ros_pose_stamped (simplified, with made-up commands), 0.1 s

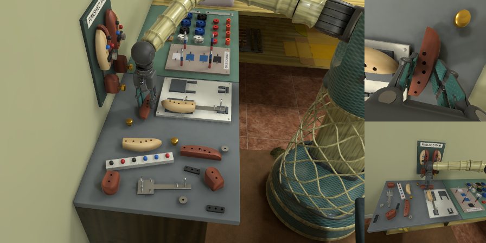R 684 -669 49, 0 1 -100, 44 -90 0, 40. Base. Camera 1351 99 953, -53 -46 -71, -66 75 2
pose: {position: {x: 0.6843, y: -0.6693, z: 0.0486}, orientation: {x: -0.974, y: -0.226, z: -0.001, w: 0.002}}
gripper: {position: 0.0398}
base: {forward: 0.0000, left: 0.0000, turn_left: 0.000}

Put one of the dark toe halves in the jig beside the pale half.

pose: {position: {x: 0.6816, y: -0.6669, z: 0.0710}, orientation: {x: -0.977, y: -0.211, z: 0.002, w: 0.001}}
gripper: {position: 0.0298}
